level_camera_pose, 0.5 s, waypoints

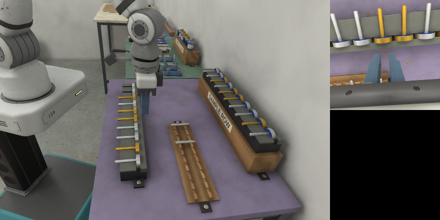R -37 331 485, -1 100 1, -15 -1 99, 14. Camera 404, 4 57 82, 100 -7 0
R491583371499600501485499599014

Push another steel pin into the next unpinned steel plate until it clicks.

R511587351500600500486500599015
